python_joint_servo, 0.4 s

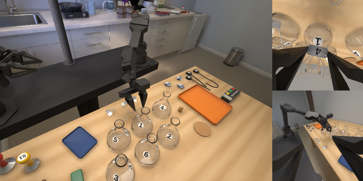R joints 51 -54 152 66 13 107, 206 -223 295, 44 87 -23, 90 -43 8, 66. L joints 51 33 76 -32 49 58, 489 73 114, 56 -6 -82, 15 99 3, 44. Camera 761 -245 591, -52 54 -67, 66 75 9
right.servo_j([0.889, -0.937, 2.654, 1.156, 0.227, 1.862])
right.gripper.move(0.066)
left.servo_j([0.885, 0.574, 1.330, -0.551, 0.862, 1.009])
left.gripper.move(0.044)

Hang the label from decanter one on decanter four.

left.servo_j([0.845, 0.562, 1.137, -0.442, 0.989, 0.806])
left.gripper.move(0.043)
